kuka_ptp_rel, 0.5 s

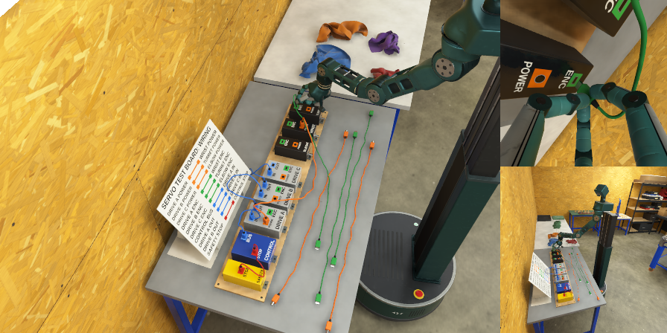R joints 38 34 53 0 -83 -30, 563 -318 111, 68 -12 -72, 72 -9 69, 6, tips 0 -1 145, 15 9 152, -13 8 151. Torso joints 825. Base. Camera 435 1197 1556, 15 -60 -78, -98 -18 -5

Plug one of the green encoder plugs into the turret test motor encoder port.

PTP_REL {A1 -0.01, A2 1.06, A3 -4.46, A4 0.00, A5 3.34, A6 -0.02}
GRIP(0.0)
